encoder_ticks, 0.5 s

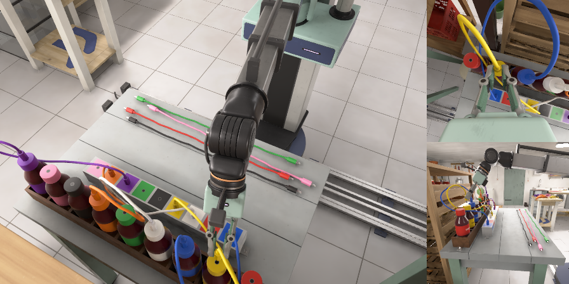R joints -11 96 150 148 5 -61 -9, 914 189 1034, 55 19 -82, 33 -95 0, 15. Torso joints 649. Base. Camera 1108 287 1666, -52 -29 -80, -48 88 -1
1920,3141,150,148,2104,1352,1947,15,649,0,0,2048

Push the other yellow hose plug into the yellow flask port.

1924,3125,151,149,2112,1367,1942,0,649,0,0,2048
